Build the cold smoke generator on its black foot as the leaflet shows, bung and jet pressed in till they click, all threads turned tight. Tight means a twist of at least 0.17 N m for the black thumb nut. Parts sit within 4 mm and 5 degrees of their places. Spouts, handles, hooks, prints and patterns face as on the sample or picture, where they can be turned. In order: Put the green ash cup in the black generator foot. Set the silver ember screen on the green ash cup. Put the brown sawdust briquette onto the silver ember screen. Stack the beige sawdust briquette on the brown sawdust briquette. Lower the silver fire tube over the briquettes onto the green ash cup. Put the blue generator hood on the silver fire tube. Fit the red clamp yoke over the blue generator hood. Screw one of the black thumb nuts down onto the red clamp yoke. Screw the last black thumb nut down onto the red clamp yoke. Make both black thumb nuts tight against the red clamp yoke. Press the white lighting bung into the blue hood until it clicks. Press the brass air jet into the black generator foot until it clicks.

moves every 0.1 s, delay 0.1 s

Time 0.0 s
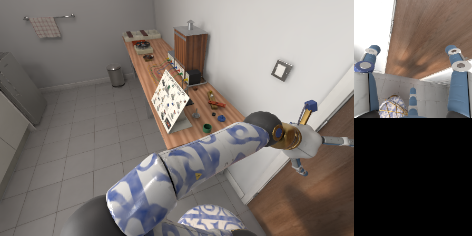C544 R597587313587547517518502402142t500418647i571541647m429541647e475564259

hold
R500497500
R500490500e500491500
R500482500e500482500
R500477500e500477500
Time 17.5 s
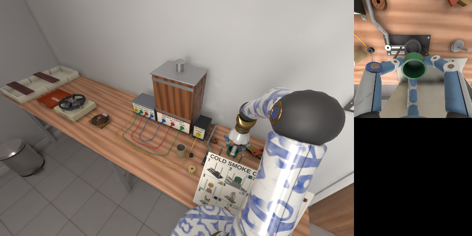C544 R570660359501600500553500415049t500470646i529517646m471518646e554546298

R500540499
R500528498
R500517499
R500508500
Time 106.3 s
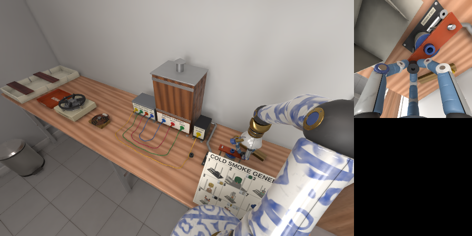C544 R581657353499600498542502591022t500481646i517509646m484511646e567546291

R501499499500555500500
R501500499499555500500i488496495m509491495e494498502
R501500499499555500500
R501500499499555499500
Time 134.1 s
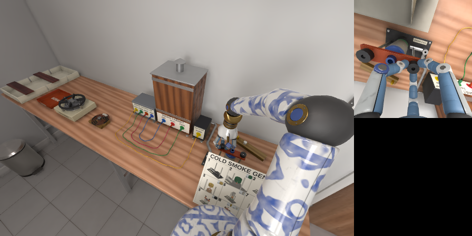C544 R559657365501600498434502575022t500482646i517509646m484510646e564549299

R501499500500555499500
R501499500500555499500
R501499500500555500500
R501500500500555500500
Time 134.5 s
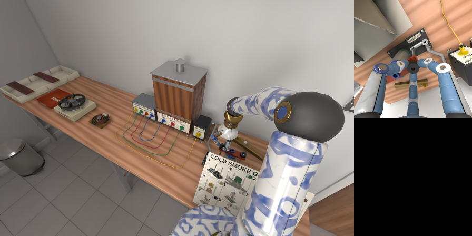C544 R559657365499600499521501598022t500481646i517509646m484510646e557547300

R501500500499555499500e492498501
R501499500499555499500
R501499500500555500500
R501500500500555500500i489497495m509493495
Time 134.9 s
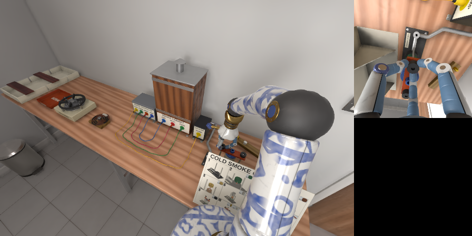C544 R558657365499600499580502560022t500481647i517509646m484510646e554547300

R501500500500555499500
R501499500499555499500
R501499499499555500500
R501500500500555500500
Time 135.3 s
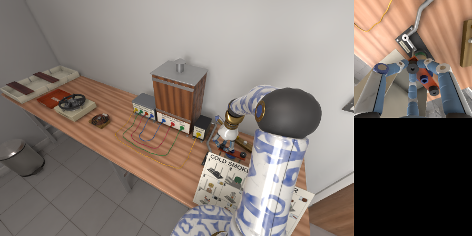C544 R559657366498600500598502482022t500481647i516509646m483509646e549547301

R501499500500555499500
R501499499499555499500i492496496
R501500500499555499500e490500501
R501499500500555499500m512495495
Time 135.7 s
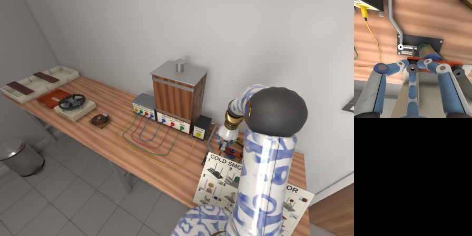C544 R559657366499600501553502416022t500481647i515510645m482509646e543546301

R501499500500553499500t500507497i494496497m510495496
R501499500500536500500t500503499i497498499m505498498e487502503
R501499500500515500500t500499500i501500500m500499500
Rt500498500m499499500
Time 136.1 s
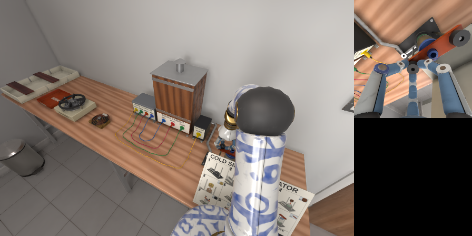C544 R559657366500600502485502401023t500481646i516510646m482510647e538547302

Rt500497500i501500500m499500500
Rt500497500i502501500m499500499
Rt500496500i504502500m497501499
Ri503502500m497501499
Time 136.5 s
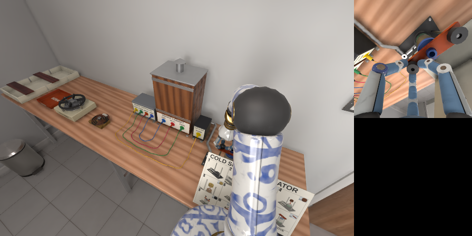C544 R559657366501600502483502402027t500478646i517511646m479511647e538547302

hold
Rt500498500i502501500m499501500
R500500500500484500500m500501500
R500500500500462500500i502500500m501501500
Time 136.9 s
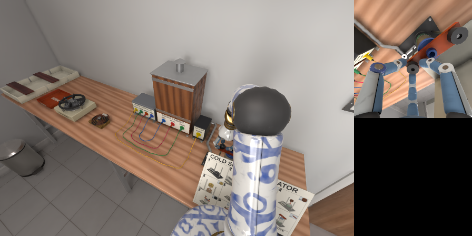C544 R559657366501600502483502402034t500475646i520512646m477512646e538547302

R500500499500449500500i502500501
R500500499500445500500
R500500500500444501500
R500500500500445501500
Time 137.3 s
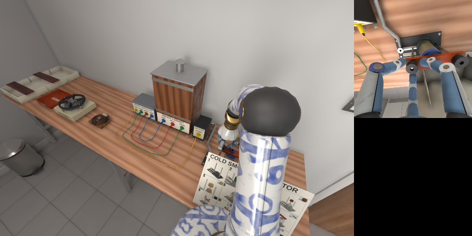C544 R559657365500600502548501412036t500474646i522513646m477513646e542546301

R500500500500445501500
R500499500501445500500
R500499500501445500500
R500500500500445501500
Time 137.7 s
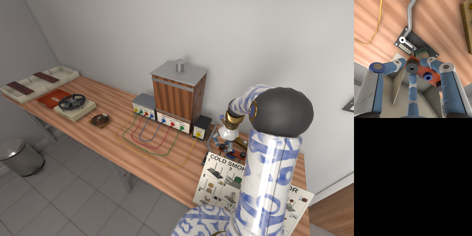C544 R559657365499600501599501486036t500474646i522513647m477513646e548546300

R500500500500445501500
R500500500500445501500
R500500500500445500500
R500500500500445500500
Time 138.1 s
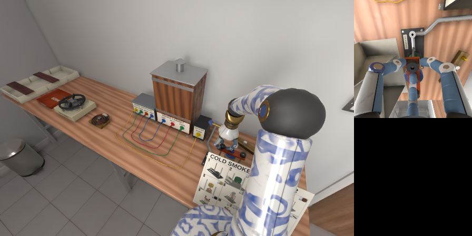C544 R559657366499600499577502563036t500474646i523513647m477513646e552547301

R499499500500445501500
R500499500500445501500
R500500500501445501500
R499500500501445501500e515502498
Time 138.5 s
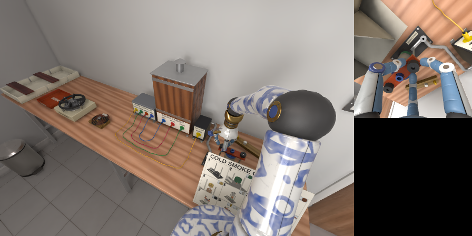C544 R559657365500600498516502599036t500474646i522513647m477513646e556548300

R500500500500445500500
R500500500500445500500
R499500500500445501500
R500500499500445501500
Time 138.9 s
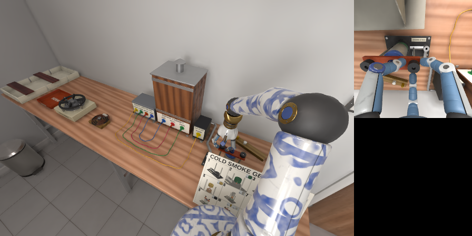C544 R559657366501600498439502579036t500474646i522513647m477513646e561549299

R500500500501445501500
R500499500501445500500
R500499500501445500500
R499500500500445501500t500501500i499499500
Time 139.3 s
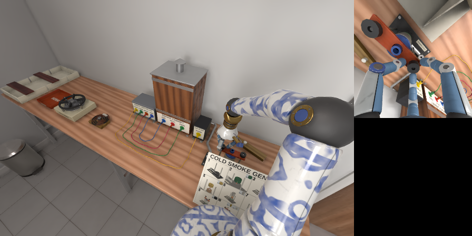C544 R559657366502600500400502509036t500474646i522513647m477513646e567550298

R500500500500445501500t500505500i495497500m504498500e519508497
R500500499501446500500
R500500499501462500500t500505500i495498500
Rt500505500i495497500m504498500
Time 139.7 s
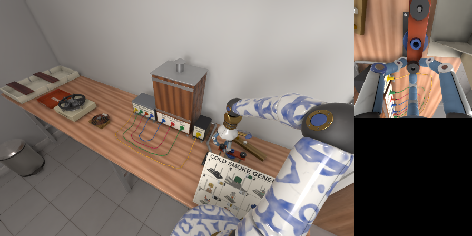C544 R559657365501600501426502433029t500478647i519511647m480512646e574553297

R500500500500513500500t500505500i495497500m504498500
R500500500499538500500t500499500i499499500m504498500
R500500500499552500500t500502499i496498498m503497499
R500500501500556499500t500506497i492496495m507495496
